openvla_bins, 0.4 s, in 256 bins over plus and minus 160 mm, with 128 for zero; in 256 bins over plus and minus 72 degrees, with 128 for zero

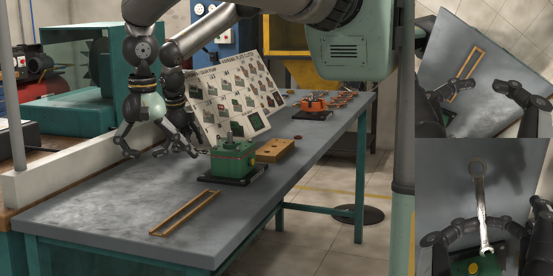R -78 36 1718, 12 91 39, 46 -40 79, 7, tips 0 -15 129, 23 78 145, 0 10 131, -23 78 145. L -131 43 1174, 3 97 25, -100 4 -5, 24, tips 0 22 129, 23 -102 129, 0 -20 130, -23 -101 131. Base. Camera 511, -4 -97 -25

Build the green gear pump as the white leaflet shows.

129 150 134 128 128 128 0 128 128 128 128 128 128 128 128 128 128 128 128 128 128 128 128 128 128 49 128 128 128 128 128 128 128 128 128 128 128 128 128 128 128
